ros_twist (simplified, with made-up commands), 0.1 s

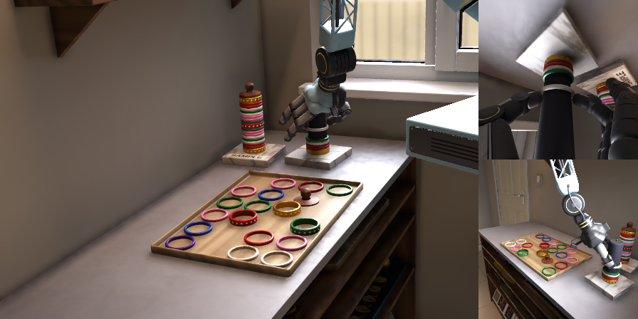R 693 6 116, 56 -25 -79, 41 91 0, 51, tips 0 -39 163, 30 95 176, 0 36 166, -30 96 176. Camera -699 1263 671, 78 -54 -33, -59 -80 -8

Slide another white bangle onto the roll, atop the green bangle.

twist: {linear: {x: 0.003, y: -0.007, z: -0.065}, angular: {x: -0.02, y: -0.06, z: -0.02}}
gripper: {position: 0.037}
thumb: {thumb_x: 0.000, thumb_y: 0.000, thumb_z: 0.000}
index: {index_x: 0.000, index_y: 0.000, index_z: 0.000}
middle: {middle_x: 0.000, middle_y: 0.000, middle_z: 0.000}
ring: {ring_x: 0.000, ring_y: 0.000, ring_z: 0.000}
